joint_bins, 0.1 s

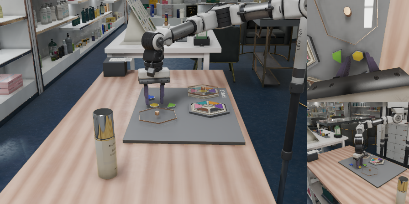R joints 67 81 -97 85 -99 82 -54, 758 -232 38, 0 0 -100, 95 -30 0, 44. Torso joints 631. Base. Camera 1259 870 479, -39 -86 -35, -91 42 -2

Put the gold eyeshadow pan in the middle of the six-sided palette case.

127 127 127 127 128 127 128 102 128 128 128 128
